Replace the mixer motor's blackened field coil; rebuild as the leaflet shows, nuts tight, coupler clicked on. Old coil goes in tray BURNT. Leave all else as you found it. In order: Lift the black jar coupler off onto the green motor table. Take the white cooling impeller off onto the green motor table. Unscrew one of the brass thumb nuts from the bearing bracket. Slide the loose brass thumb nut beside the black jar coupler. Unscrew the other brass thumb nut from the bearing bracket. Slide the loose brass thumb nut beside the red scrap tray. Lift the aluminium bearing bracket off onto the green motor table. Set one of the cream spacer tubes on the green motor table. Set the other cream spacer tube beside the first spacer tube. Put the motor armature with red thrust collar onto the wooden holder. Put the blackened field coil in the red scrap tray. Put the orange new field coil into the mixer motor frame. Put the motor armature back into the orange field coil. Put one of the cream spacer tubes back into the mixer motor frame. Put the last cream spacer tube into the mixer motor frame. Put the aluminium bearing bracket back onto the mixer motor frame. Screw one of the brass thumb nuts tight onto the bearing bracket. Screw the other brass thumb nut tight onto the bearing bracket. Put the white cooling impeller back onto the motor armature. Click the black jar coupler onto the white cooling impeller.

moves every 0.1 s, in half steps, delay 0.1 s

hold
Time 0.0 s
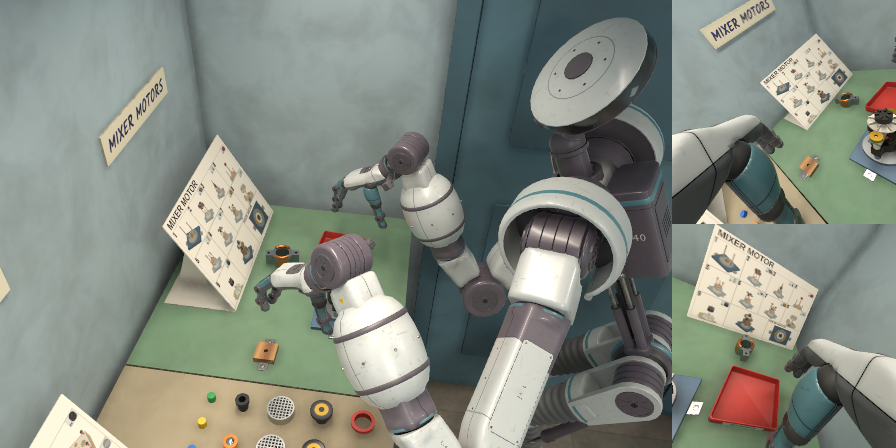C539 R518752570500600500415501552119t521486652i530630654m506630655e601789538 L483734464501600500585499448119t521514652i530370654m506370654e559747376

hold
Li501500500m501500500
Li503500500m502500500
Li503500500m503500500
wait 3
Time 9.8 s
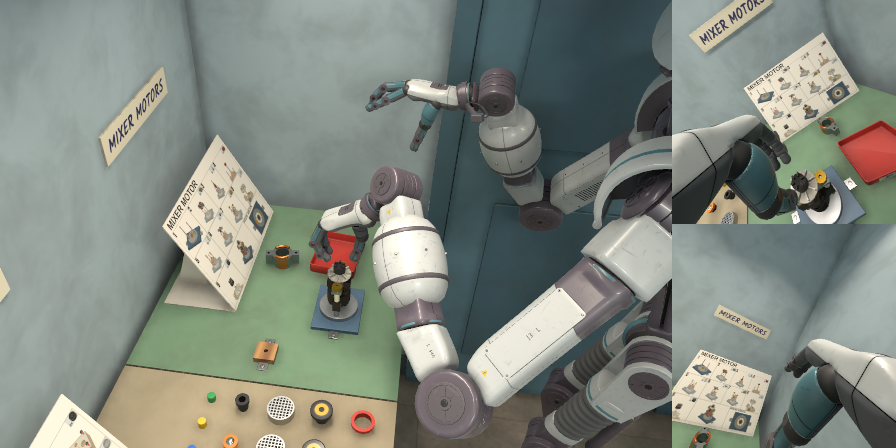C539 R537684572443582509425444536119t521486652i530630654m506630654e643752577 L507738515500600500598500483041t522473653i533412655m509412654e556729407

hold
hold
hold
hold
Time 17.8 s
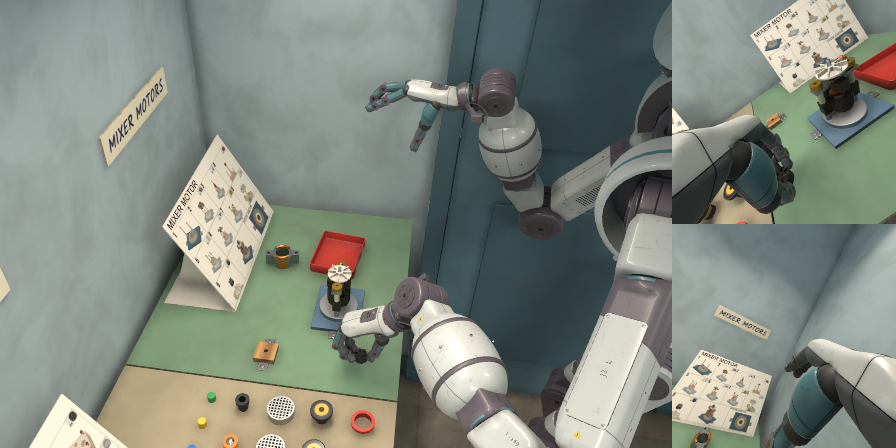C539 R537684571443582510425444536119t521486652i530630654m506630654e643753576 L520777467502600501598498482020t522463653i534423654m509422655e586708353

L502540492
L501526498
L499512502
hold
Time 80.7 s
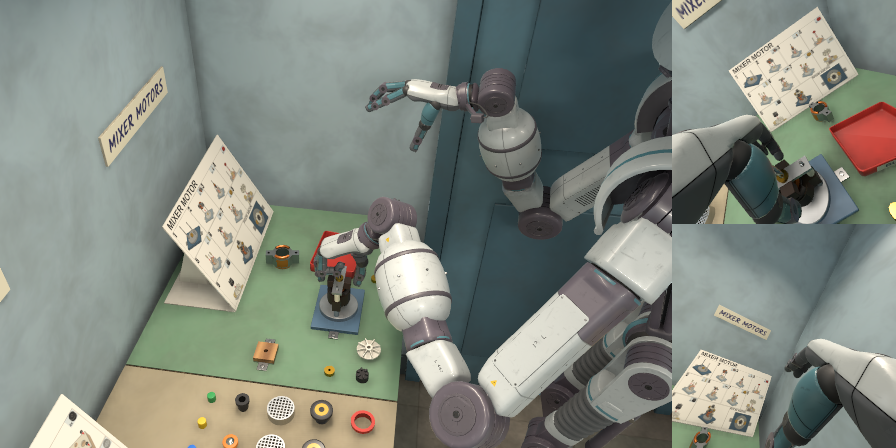C539 R537684572443582510425444536119t521486652i530630654m506630654e643753576 L506760518500600500599500485045t521486653i522397654m509445592e563736406

L501502498500498500500t500493500i500506500
L501502498t500490500i500509500
Lt500490500i500510500
Lt500497500i500505500
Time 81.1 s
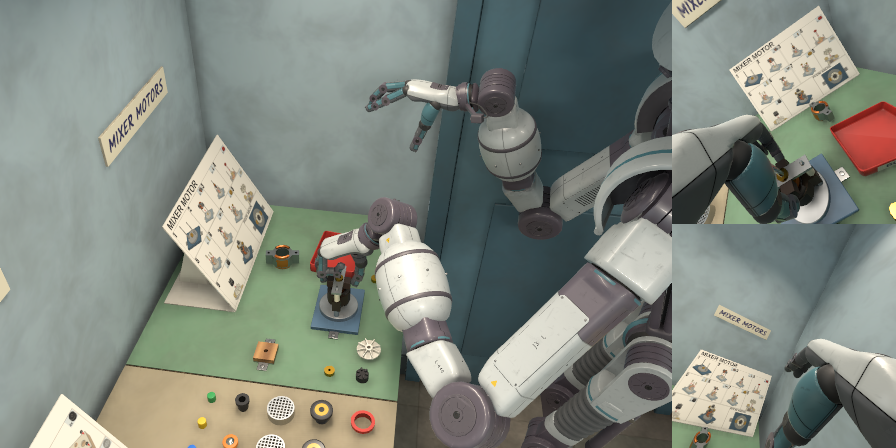C539 R537684572443582510425444536119t521486652i530630654m506630654e643753576 L506760517500600500599500486034t521479653i521404655m509445592e564737406

Li500503500
Lt501494499i501507499m500500497
Lt501489499i502511499m500501496
L500498500
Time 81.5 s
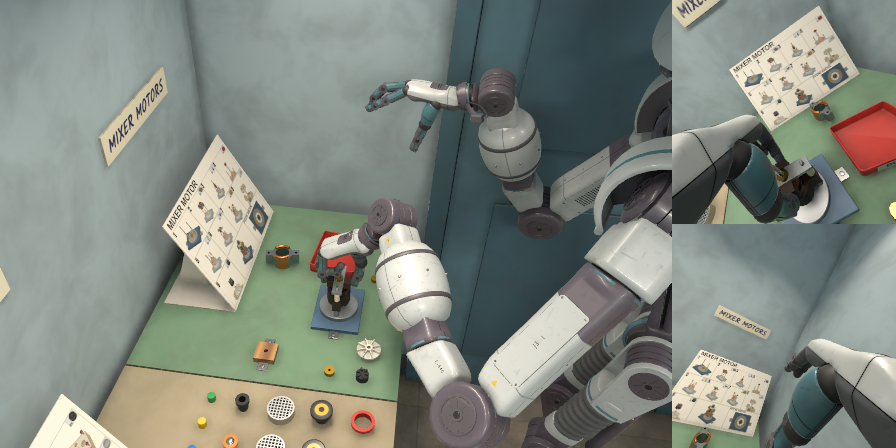C539 R537684572443582510425444536119t521486652i530630654m506630654e643753576 L506760517500600500599500486033t521479653i522405654m509445590e564737406

L500486500t500488499i501512499m500500496
L500472500m500500496
L500458500m500500496e482486505
L500452500t501488498m500500496e479484506
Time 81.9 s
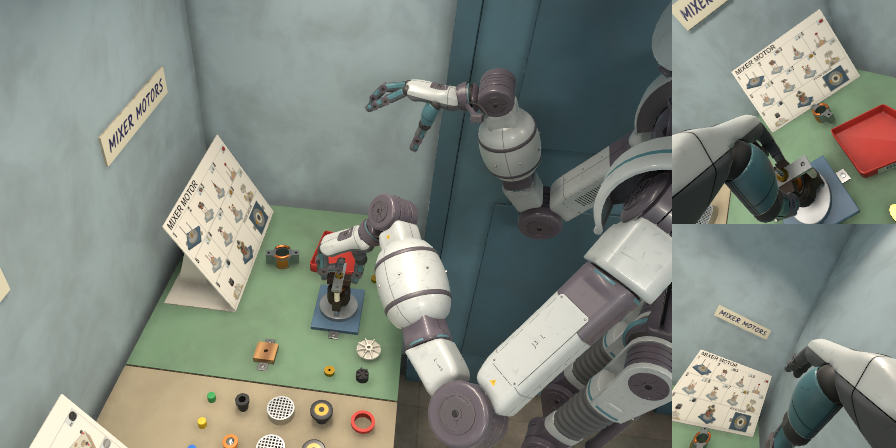C539 R537684572443582510425444536119t521486652i530630654m506630654e643753576 L506756517500600500599500486033t521478653i521405655m509446585e562735406

L500450500e479484508
L496450501m500500496
L477450501
L451454502
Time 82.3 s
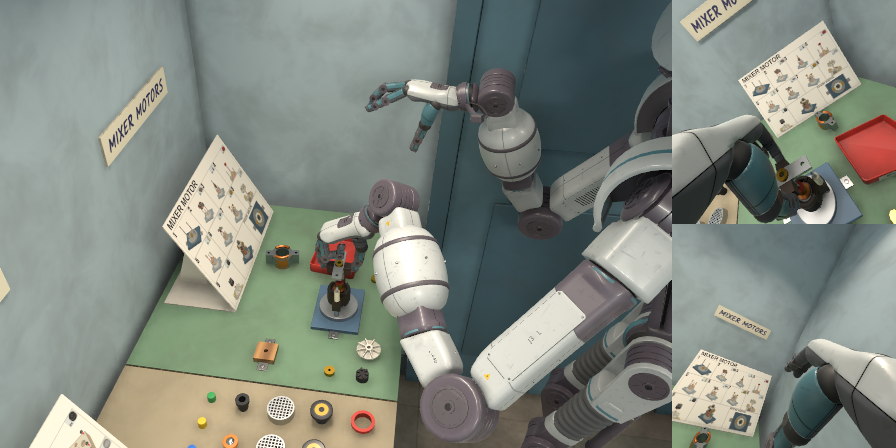C539 R537684572443582510426444536119t521486652i530630654m506630654e643753576 L505745517500600500599500486032t521478653i521405655m509446580e558732408

L422484504m500499498
L405522505
L403556505
L411570505
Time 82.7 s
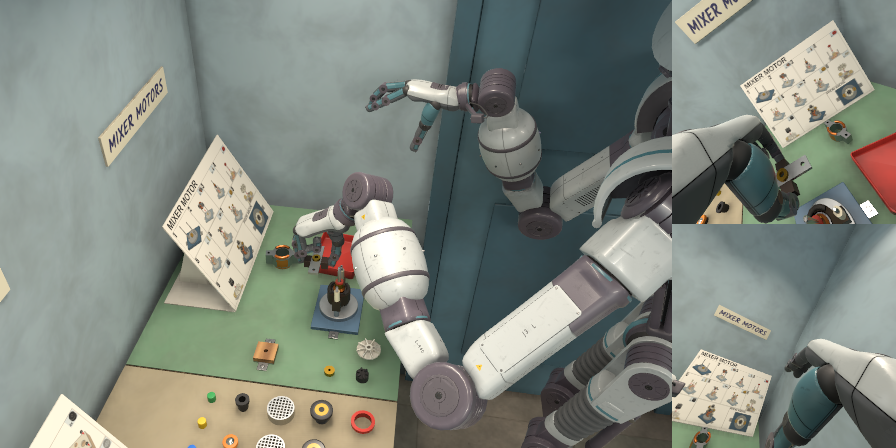C539 R537684572443582510425444536119t521486652i530630654m506630654e643753576 L487747519501600500599499486033t521478653i521405655m509445579e554730412

L424584505e504506509
L434594504501502502500e508510509
L448602501e513516506
L463606499
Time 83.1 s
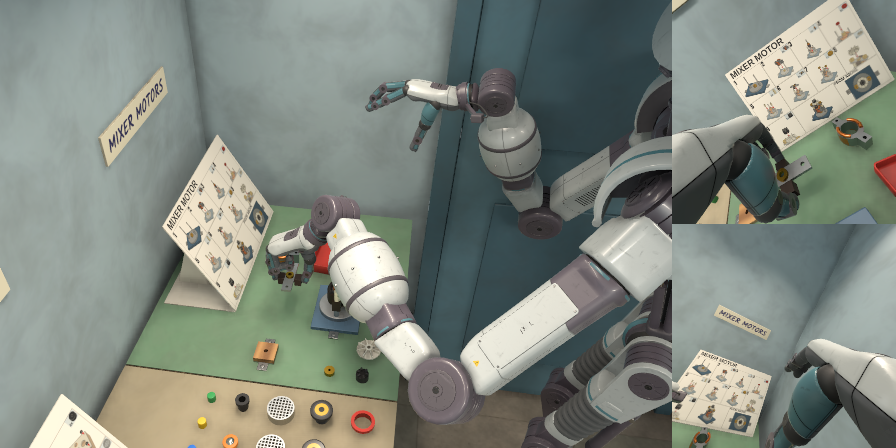C539 R537684572443582510426444536119t521486652i530630654m506630654e643753576 L473765519501600500599499485033t521478653i521405655m509445579e554731415

L479594500
L489572501
L498552499
L502538499
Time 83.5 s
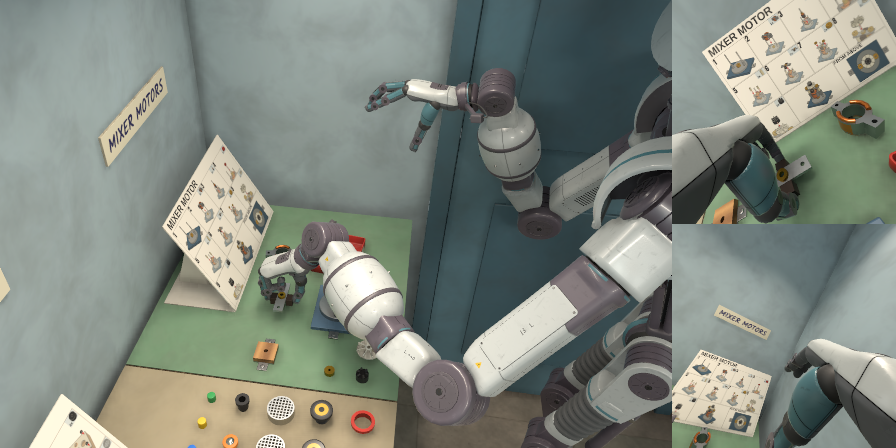C539 R537684572443582510425444536119t521486652i530630654m506630654e643753576 L470781519501600500599499485033t521478653i521405655m509445579e558736417

L502520501
hold
hold
hold
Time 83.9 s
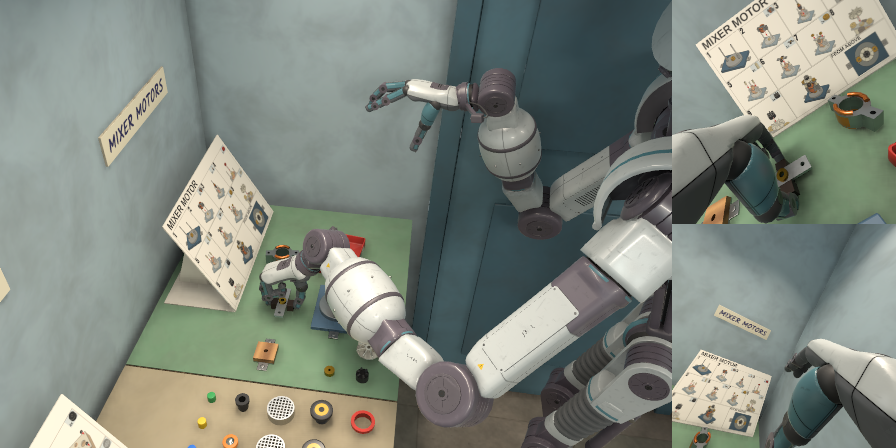C539 R537684572443582510425444536119t521486652i530630654m506630654e643753576 L470783520500600500599500485033t521478653i521405655m509445579e559736417

Lt500494499i501506499
L500502500t501500500i500501500
Lt500501500i500499500
hold
Lt500501500i500499500
L501498498i500499500
L501486498t500505500i500495500m500500501
